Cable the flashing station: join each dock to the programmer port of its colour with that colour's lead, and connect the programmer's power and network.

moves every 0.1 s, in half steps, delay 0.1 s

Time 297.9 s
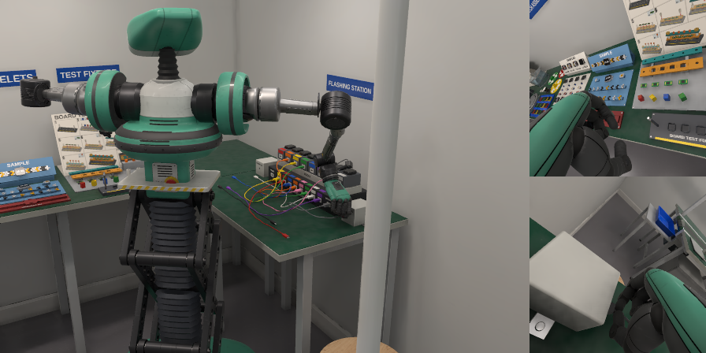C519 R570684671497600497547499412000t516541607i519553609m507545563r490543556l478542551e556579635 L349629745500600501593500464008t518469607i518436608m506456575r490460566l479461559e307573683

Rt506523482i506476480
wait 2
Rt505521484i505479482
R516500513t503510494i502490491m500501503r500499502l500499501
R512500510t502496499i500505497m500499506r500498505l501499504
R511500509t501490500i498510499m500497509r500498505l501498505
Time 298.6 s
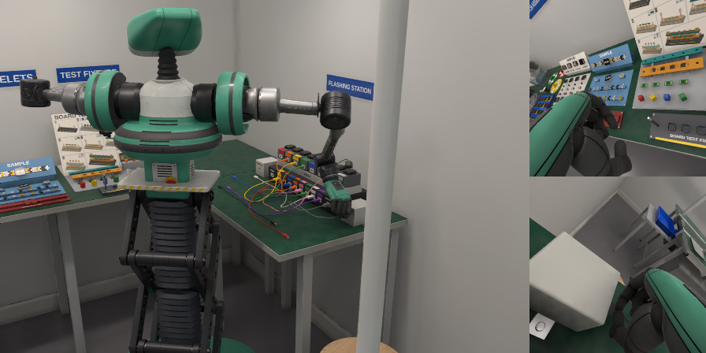C519 R570684672497600497547499412000t516540606i520555608m507545566r490542558l478541553e556579635 L349629745500600501593501464008t518469607i518436608m506456575r490460566l479461559e307573683

R506498506t502488500i498511499m499498508
R502498501t501489501i498509500r500500502
R495496497t500496500r500500502l500500502
R492490495t500501500i500499500r500500502
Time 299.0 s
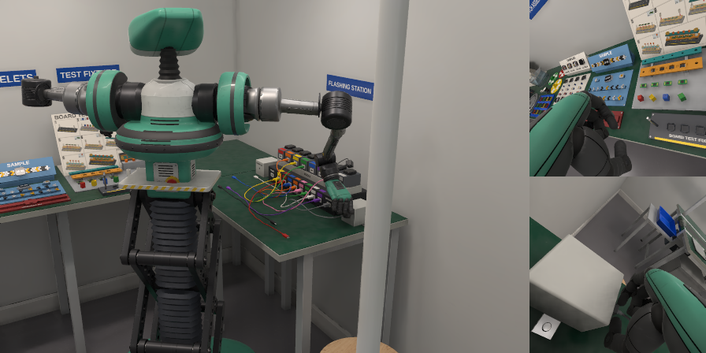C519 R571684673497600497547499412011t518528607i517566608m506543574r490541562l479540556e556579635 L350629745499600501593501464008t518469607i518436608m506456575r490460566l479461559e307573683

R485480493500496500500r500500502l500500502
R477472492500492500500r500500502
R463460498500484500500
R453450510500476500500r500499501l500499501
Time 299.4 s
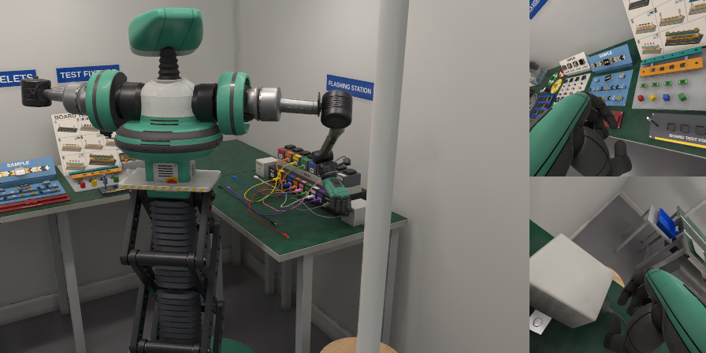C519 R567679671498600497551499414008t518530606i518564608m506543574r490541565l478540559e556576631 L349629745500600501593501464008t518469607i518436608m506456575r490460566l479461559e307573683

R444440531500468500500r500499501
R442436549500462500500
R442436567502460501500l501500500
R444440580502460501500
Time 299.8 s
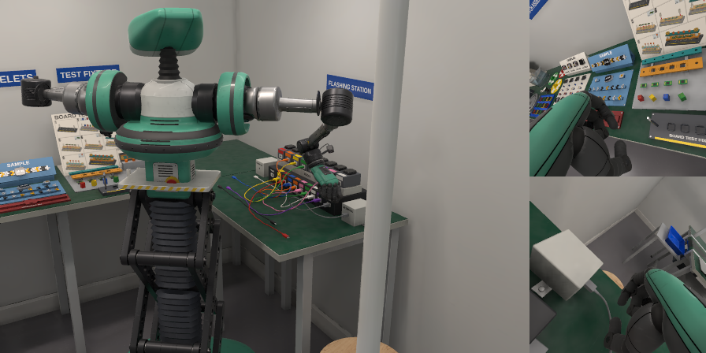C519 R556667678498600497569499428008t518530606i518564608m506543574r490540566l478539559e556575630 L349629745500600501593501464008t518469607i518436608m506456575r490460566l479461559e307573683

R443450589502460501500
R442462594500458500500
R440476597500458500500
R436488599502460501500e495516589
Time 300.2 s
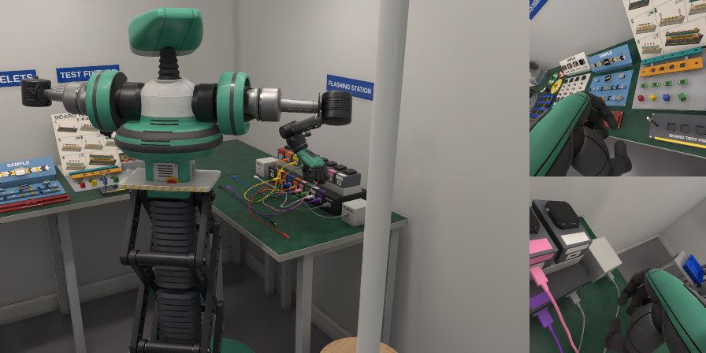C519 R545658696499600497587500450008t518530606i518564608m506543574r490540566l479539559e556579642 L349629745499600501593501464008t518469607i518436608m506456575r490460566l479461559e307573683

R435494601503460499500e487516594
R437494602503460499500e481514592
R434500598502460501500e474518588
R435498601503458499500e471510586
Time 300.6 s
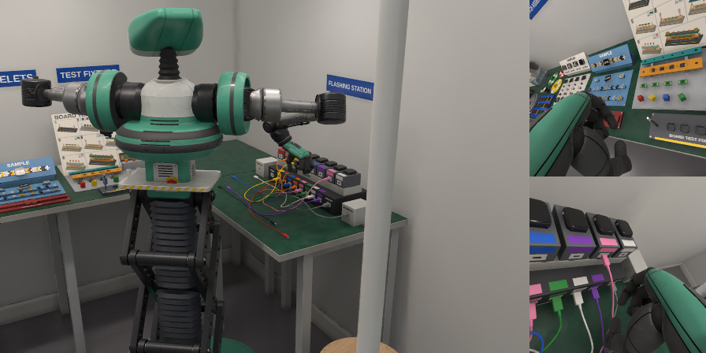C519 R532657717499600498597500477008t518530606i518564608m506543574r490540566l479539559e553582661 L349629745500600501593501464008t518469607i518436608m506456575r490460566l479461559e307573683

R433498600503458499500
R435498601503460499500
R435498601502460501500
R436498599502460501500
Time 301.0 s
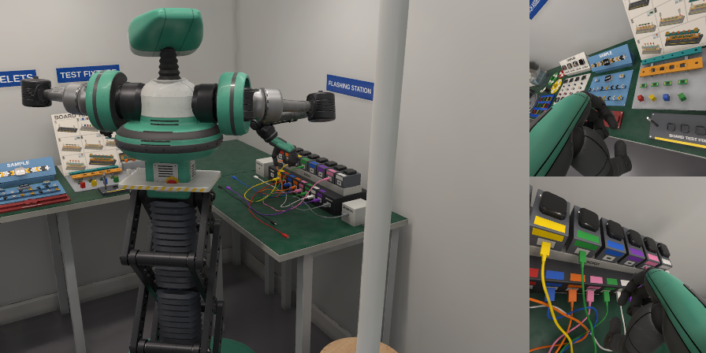C519 R518656738500600499600500505008t518530606i518564608m506543574r490540566l479539559e545584678 L349629745500600501593501464008t518469607i518436608m506456575r490460566l479461559e307573683

R443496589503464502500
R450496577504470500500
R464498555503478499500
R476500537502484501500
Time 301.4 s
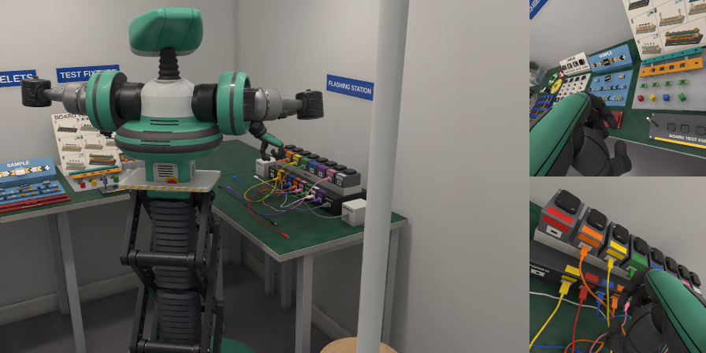C519 R507656755500600500596500529008t518530606i518564608m506543574r490540566l479539559e537585688 L349629745500600501593501464008t518469607i518436608m506456575r490460566l479461559e307573683

R491500518502492501500
hold
R501500498
hold
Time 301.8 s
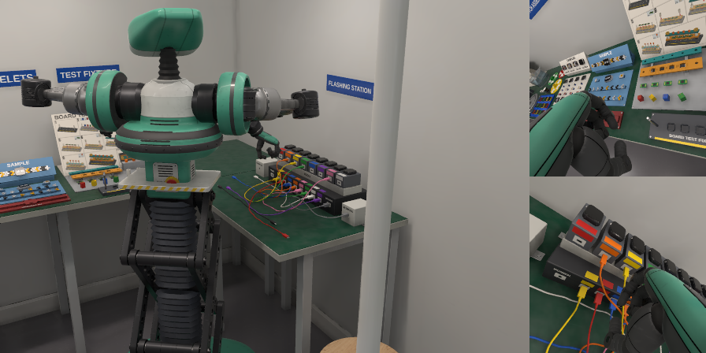C519 R505656759500600500594500534008t518530606i518564608m506543574r490540566l479539559e536585689 L349629745500600501593501464008t518469607i518436608m506456575r490460566l479461559e307573683

hold
B504503500
B512509500
B521516500
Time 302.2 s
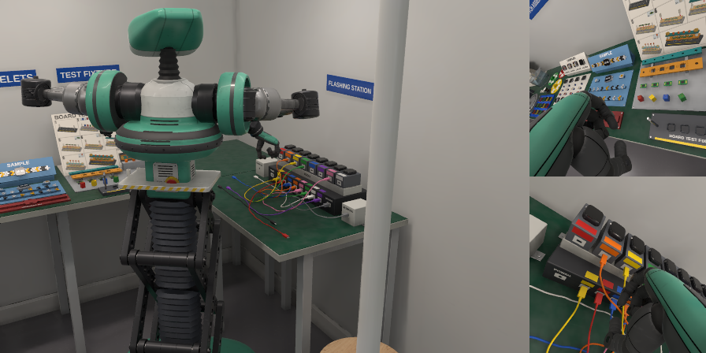C519 R505656760500600501594500534008t518530606i518564608m506543574r490540566l479539559e535585691 L349628746499600501593501464008t518469607i518436608m506456575r490460566l479461559e306573685

B529522500
B535527501
B538529501
B539530501
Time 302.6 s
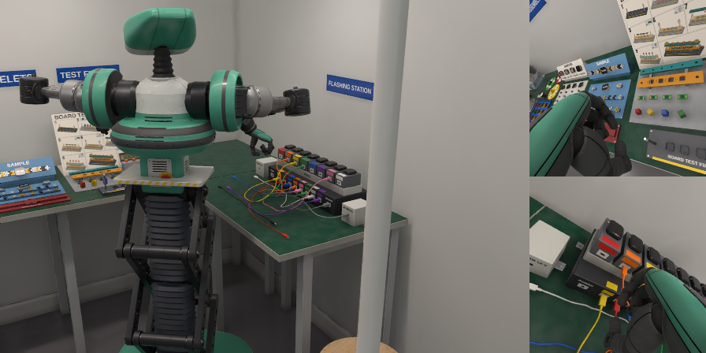C519 R494656777500600500594500534008t518530606i518564608m506543574r490540566l479539559e527585706 L338629764500600501593501464008t518469607i518436608m506456575r490460566l479461559e297573699

B538529500
B534526500
B528521500
B521516500
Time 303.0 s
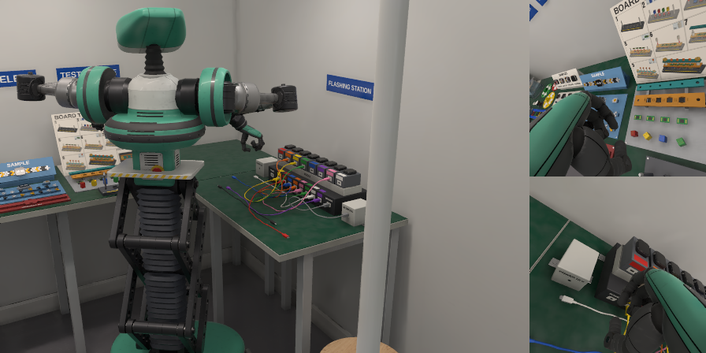C519 R486656791500600500594500534008t518530606i518564608m506543574r490540566l479539559e518585721 L330629777500600500593500464008t518469607i518436608m506456575r490460566l479461559e288573714

B514510500
hold
hold
hold
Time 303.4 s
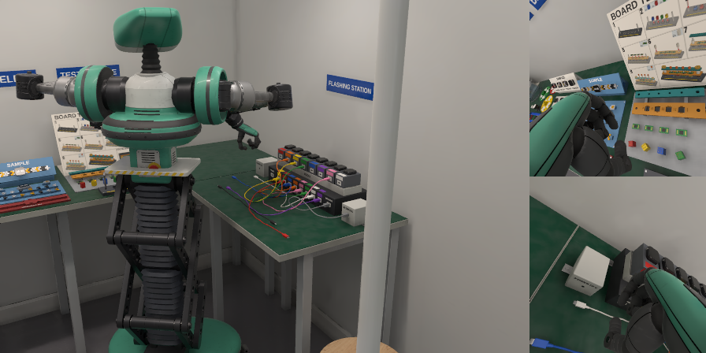C519 R484656794500600500594500534008t518530606i518564608m506543574r490540566l479539559e516585725 L328629781500600500593500464008t518469607i518436608m506456575r490460566l479461559e286573718

hold
hold
hold
R494512498499496502500t499495500i499504500
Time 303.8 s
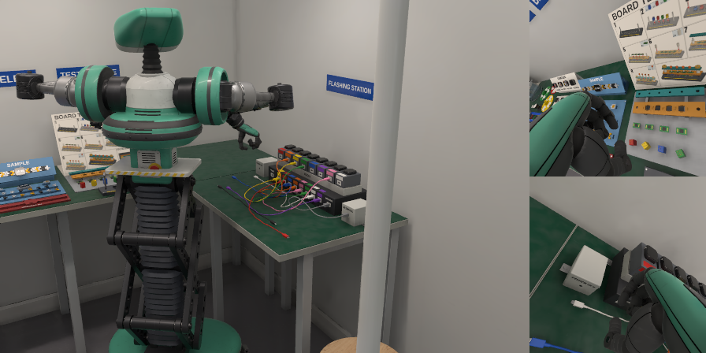C519 R484656794500600500594500534008t518530606i518564608m506543574r490540566l479539559e516585724 L328629780500600501593501464008t518469607i518436608m506456575r490460566l479461559e286573718

R490526493497490505500t499489500i499510500
R484548487497482508500t498487502i498514502
R482562488496478509500t497484509i498516510
R484572492495478511500t498485515i498517517
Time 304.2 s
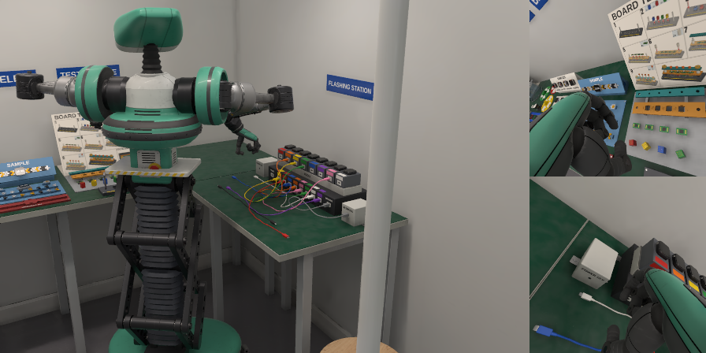C519 R481665792496600498590505544030t516516610i515579612m506543574r490540566l479539559e516588723 L328629780500600501593501464008t518469607i518436608m506456575r490460566l479461559e286573718

R491572499495482508500t502482514i500514513
R506564506497488505500t503481508i500516505
R515552510t502483502i501513500
R518536509t499490499i500510499
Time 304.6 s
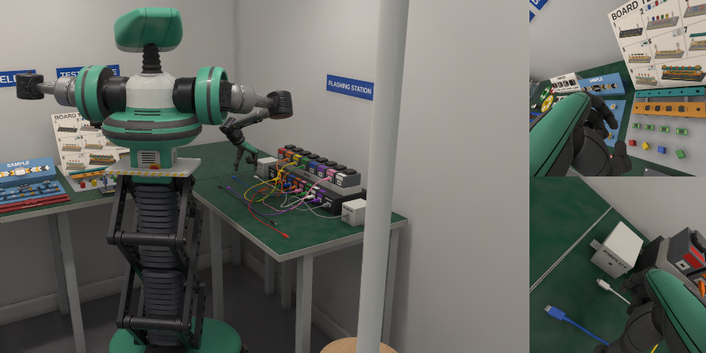C519 R481678793492599494585510551065t517493624i515601624m506543574r490540566l479539559e515592723 L328629780500600501593501464008t518469607i518436608m506456575r490460566l479461559e286573718

R511524505t498495499
R507510504
hold
hold
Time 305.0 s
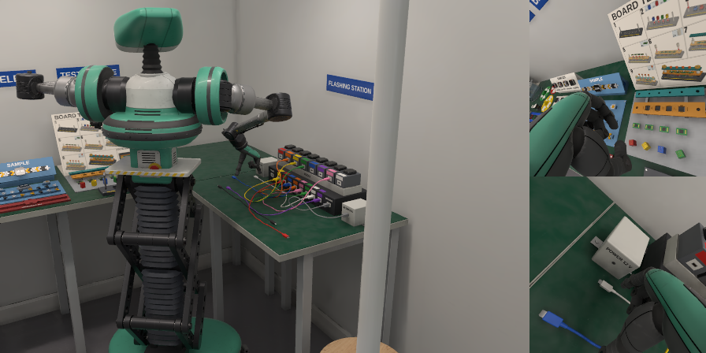C519 R483681794492600495585510551072t515488623i515606624m506543574r490540566l479539559e514594723 L328629780500600501593501464008t518469607i518436608m506456575r490460566l479461559e286573718

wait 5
R503504499
R506512499502500501500
R508520498
R507524500
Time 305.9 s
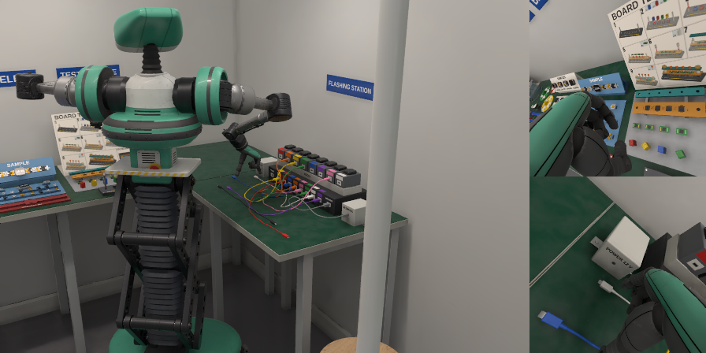C519 R484683794491600495585510551072t515488623i515606624m506543574r490540566l479539559e514594723 L328629780500600501593501464008t518469607i518436608m506456575r490460566l479461559e286573718

R504522500
R500516500
R495510497
R488504492
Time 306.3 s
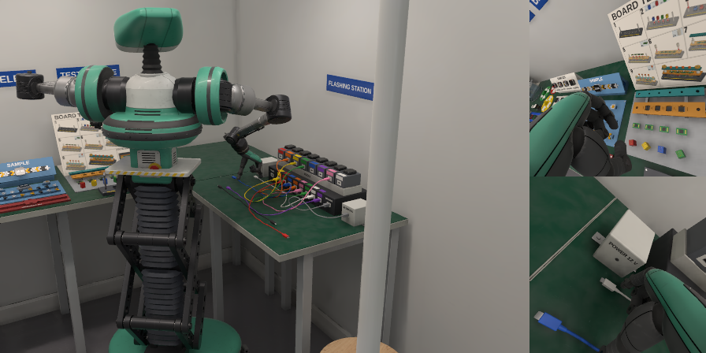C519 R484687794491600495585510551072t515488623i515606624m506543574r490540566l479539559e513596723 L328629780500600501593501464008t518469607i518436608m506456575r490460566l479461559e286573718

R482502488
R475500484
R473500483
R475500484
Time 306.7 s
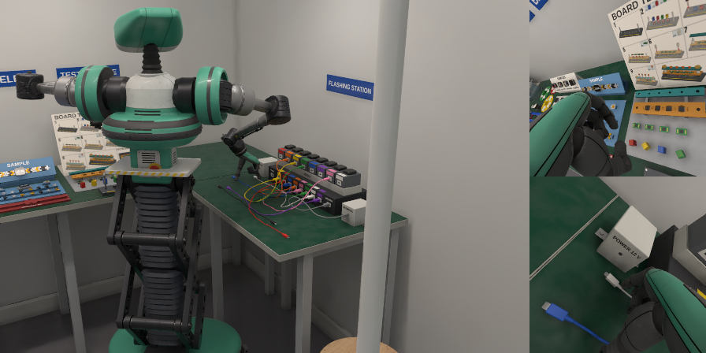C519 R480687791491600495585510551072t515488623i515606624m506543574r490540566l479539559e513597724 L328629780500600501593501464008t518469607i518436608m506456575r490460566l479461559e286573718

R483500489
R493498496
R503488502
R508478505i501499500
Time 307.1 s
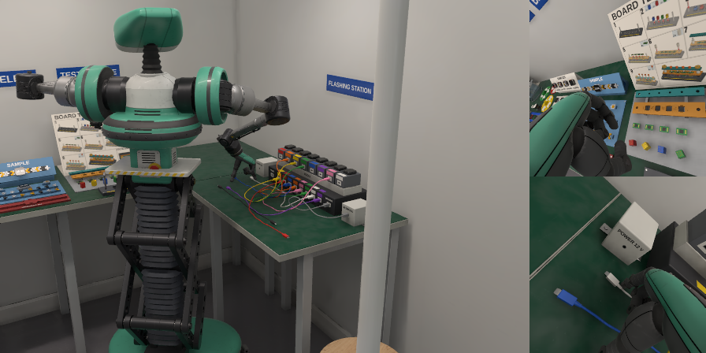C519 R478686790491600495585510551072t515488623i515606624m506543574r490540566l479539559e513597724 L328629780500600501593501464008t518469607i518436608m506456575r490460566l479461559e286573718

R507474504
R503478499i500501500
R500486500
hold
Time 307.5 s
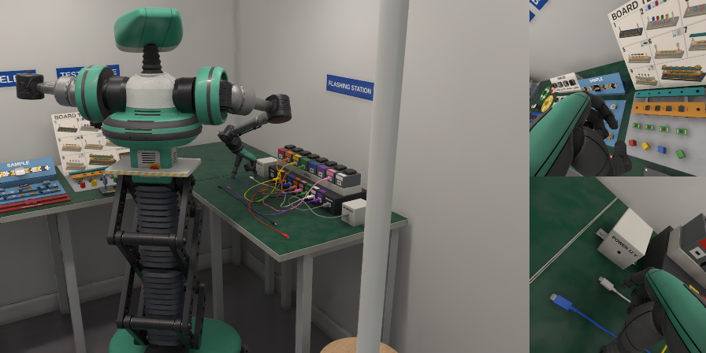C519 R479682790491600495585510551072t515488623i515606623m506543574r490540566l479539559e514595723 L328629780500600501593501464008t518469607i518436608m506456575r490460566l479461559e286573718

hold
hold
Rt500503501i500492502
Rt500508502i500486502
Rt500511501i500484498
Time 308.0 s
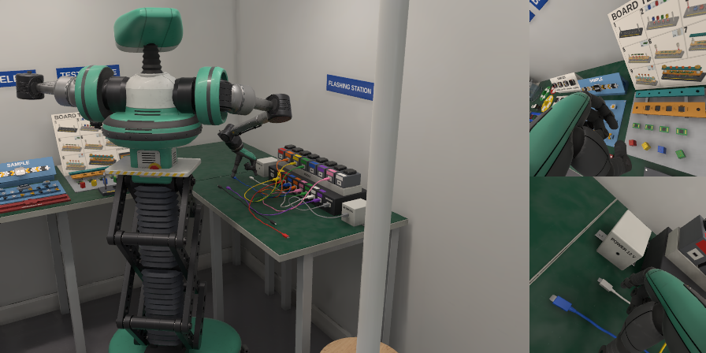C519 R479682790491600495585510551065t515491624i515598625m506543574r490540566l479539559e514595723 L328629780500600501593501464008t518469607i518436608m506456575r490460566l479461559e286573718

Rt500512500i500488493
Rt500509498i500489486
Rt500509493i501489485
Rt500512486i501490490
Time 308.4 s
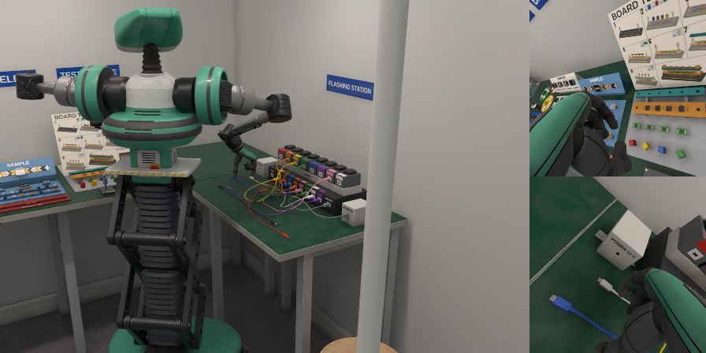C519 R479682790491600495585510551043t516504623i515581615m506543574r490540566l479539559e514595723 L328629780500600501593501464008t518469607i518436608m506456575r490460566l479461559e286573718

Rt500511485i501490496
Rt500510489i501490500
Rt501510495i501489500
Rt501510498i501495500
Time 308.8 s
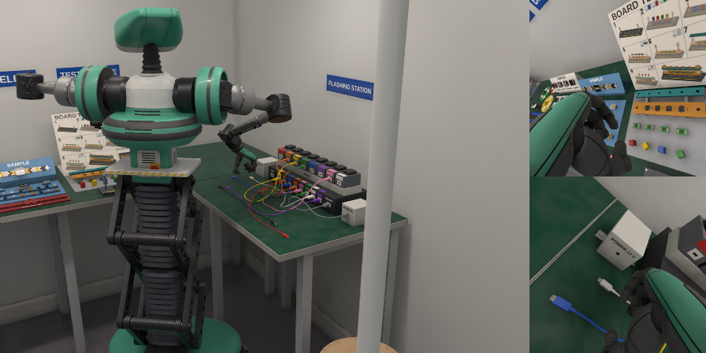C519 R479682790491600495585510551020t516519607i517567608m506543574r490540566l479539559e514595723 L328629780500600501593501464008t518469607i518436608m506456575r490460566l479461559e286573718

Rt501510499i500496499
Rt501507500i500498500
Rt500502500i500499500
Rt500501498i501493497m500501499r500500499l500500499
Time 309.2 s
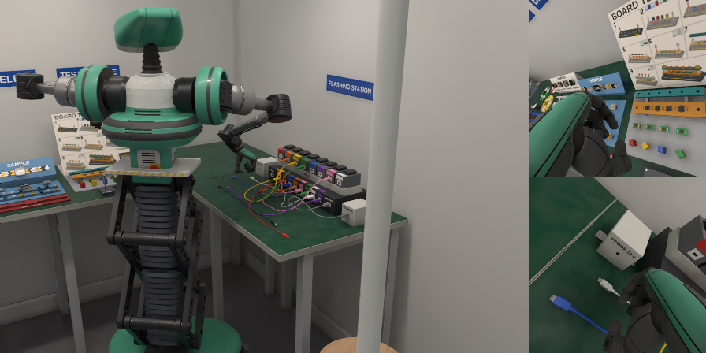C519 R479682790491600495585510551009t517529607i518564608m506543574r490540566l479539559e514595723 L328629780500600501593501464008t518469607i518436608m506456575r490460566l479461559e286573718

Rt500498500i500499500m500501501r501500500l500500501
Rt500501500i500499500r500500501l500500501
Rt501507498i501495498m500500499r500500499l500500499
Rt500502500i500501500m500500501r499500500l501500500
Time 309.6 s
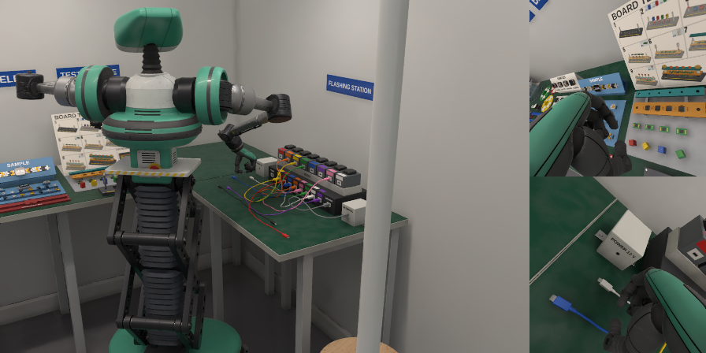C519 R479682790491600495585510551008t517529606i518562608m506544574r490540566l479539560e514595723 L328629780500600501593501464008t518469607i518436608m506456575r490460566l479461559e286573718

Rt500501501m500500501
Rm500500501r500500501l500500501
hold
hold
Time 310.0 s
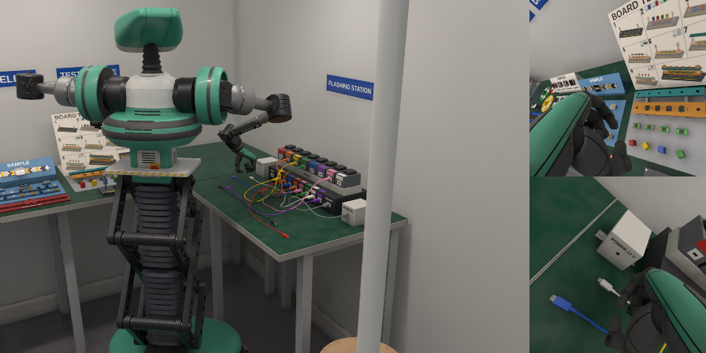C519 R479682790491600495585510551006t517532607i518563608m506543574r490540566l479539560e514595723 L328629780500600501593501464008t518469607i518436608m506456575r490460566l479461559e286573718

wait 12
R504500500
R509500501501500498500
R521504504503500495500
R533508507504500493500
R544510509505500492500
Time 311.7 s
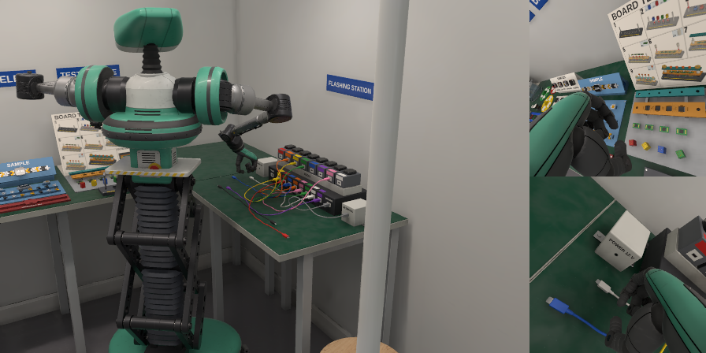C519 R481683791493600497585507552006t517532607i518563608m506543574r490540566l479539560e515595722 L328629780500600501593501464008t518469607i518436608m506456575r490460566l479461559e286573718

R546510510505500492500
R536508507504500493500
R526506505503500495500
R512502503502500497500
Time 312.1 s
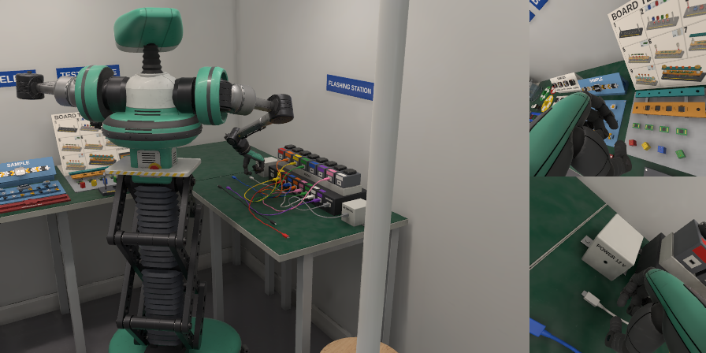C519 R490685793498600500586502552006t517532607i518563608m506543574r490540566l479539560e516595721 L328629780500600501593501464008t518469607i518436608m506456575r490460566l479461559e286573718

hold
hold
R500500500
hold
R496510507500504500500
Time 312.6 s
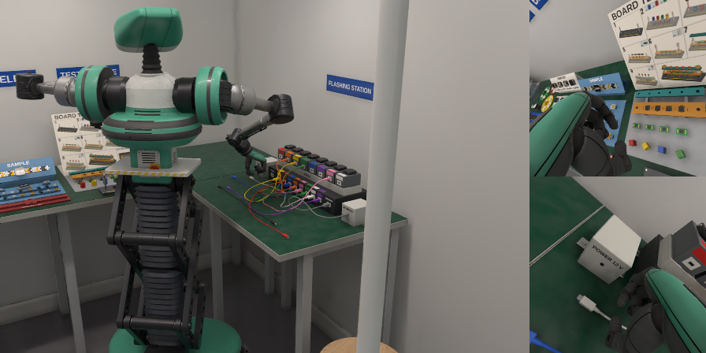C519 R491685793500600500586500552006t517532607i518563608m506543574r490540566l479539560e516595721 L328629780500600501593501464008t518469607i518436608m506456575r490460566l479461559e286573718

R491520513500508500500
R488530518500510500500
R489532517500510500500
R492528512
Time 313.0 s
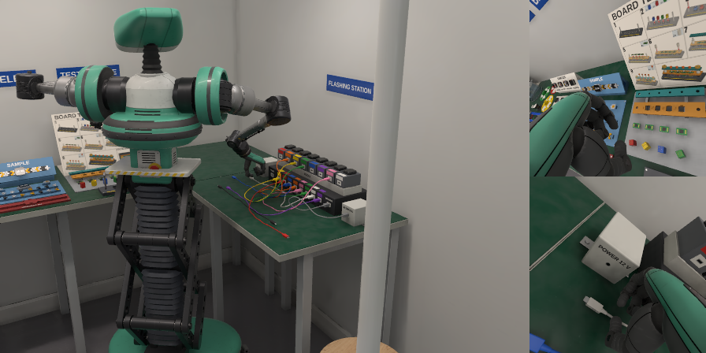C519 R489690796500600500589500546006t517532607i518563608m506543574r490540566l479539560e511599725 L328629780500600501593501464008t518469607i518436608m506456575r490460566l479461559e286573718

R497520505
R501510503501500498500
R502504501
hold
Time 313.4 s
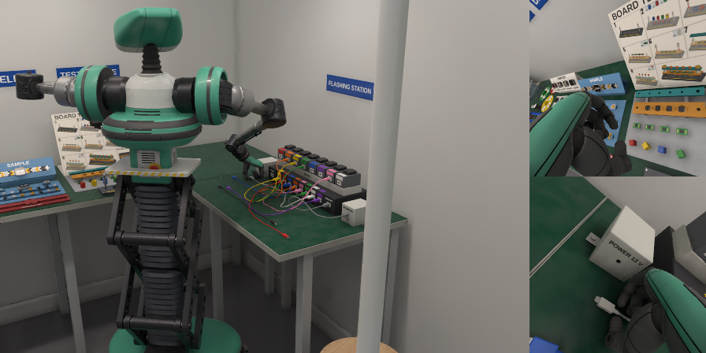C519 R489693797500600501589499545006t517532606i518562607m506543574r490540566l479539560e509600726 L328629780500600501593501464008t518469607i518436608m506456575r490460566l479461559e286573718

Rt501499500
Rt501503500i500498501
Rt500505500i500496501
hold
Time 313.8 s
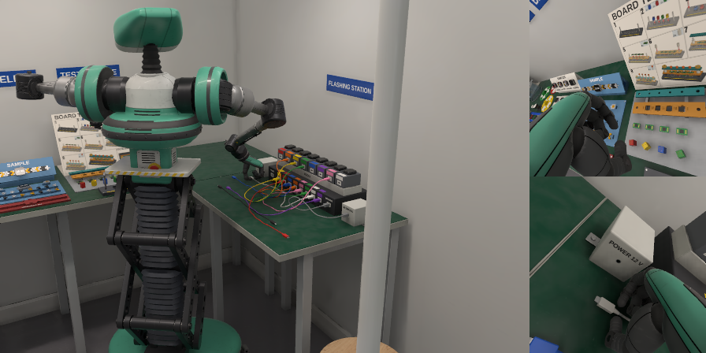C519 R489693797500600501589499545004t517533606i518561607m506543574r490540566l479539560e509600726 L328629780500600501593501464008t518469607i518436608m506456575r490460566l479461559e286573718

Rt500503500i501495500
Ri500495500
Rt500501500
Rt500501500i500495500
